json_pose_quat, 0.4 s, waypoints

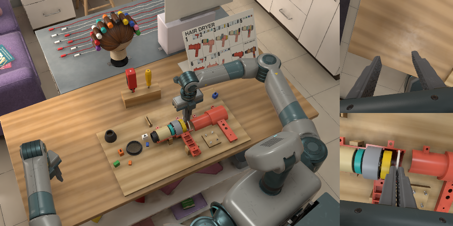R 595 -121 108, 0 0 -100, -18 -98 0, 3. L 618 526 181, 0 0 -100, 35 -94 0, 63. Base. Camera -149 546 1502, 47 -36 -80, -61 -80 0
{"right": {"position": [0.595, -0.121, 0.108], "rotation": [0.000, 0.996, -0.092, 0.002], "gripper": 0.003}, "left": {"position": [0.618, 0.526, 0.181], "rotation": [0.001, -0.984, -0.176, 0.001], "gripper": 0.063}, "base": [0.000, 0.000, 0.000]}

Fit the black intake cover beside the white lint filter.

{"right": {"position": [0.595, -0.121, 0.110], "rotation": [0.001, 0.996, -0.092, 0.002], "gripper": 0.014}, "left": {"position": [0.618, 0.526, 0.180]}}
